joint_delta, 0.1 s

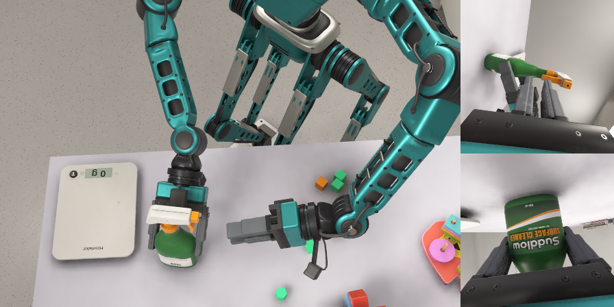R joints 78 -19 -116 40 -151 24 -98, 630 214 64, 73 48 -48, -55 83 -1, 82. L joints -59 128 9 90 71 49 -61, 559 311 158, 70 -68 -21, 15 -15 98, 17. Torso joints 127. Camera 866 632 1223, -35 -36 -87, -68 73 -3

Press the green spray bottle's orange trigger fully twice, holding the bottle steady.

R499500503500496504507512 L513486483500482510509540
